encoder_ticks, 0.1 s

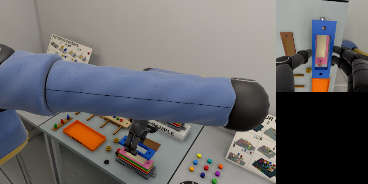R joints 95 65 -120 126 -69 -11 -32, 524 -396 139, -3 0 -100, -100 1 3, 50, tips 0 -36 176, 15 36 178, -15 36 178. Torso joints 905. Base. Camera -130 -750 948, 72 41 -56, 54 -84 7
3127,2791,685,3480,1264,1917,1686,50,0,-36,176,15,36,178,-15,36,178,905,0,0,2048

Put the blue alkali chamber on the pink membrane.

3123,2790,685,3476,1267,1915,1684,35,0,-17,171,15,21,174,-15,21,174,905,0,0,2048
